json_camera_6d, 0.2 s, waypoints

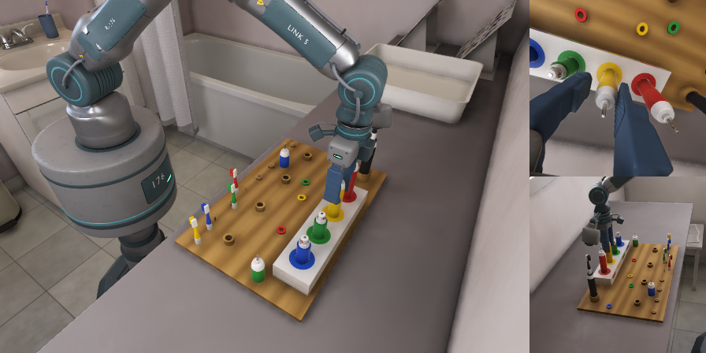R 171 21 718, 1 74 67, 56 -56 61, 38. Camera 616, 0 -76 -65
{"arm": {"position": [0.171, 0.021, 0.718], "rotation": [-0.828, -0.373, 0.419, 0.561, -0.561, 0.609], "gripper": 0.038}}

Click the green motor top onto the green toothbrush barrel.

{"arm": {"position": [0.173, 0.019, 0.717], "rotation": [-0.828, -0.374, 0.418, 0.561, -0.561, 0.609], "gripper": 0.038}}
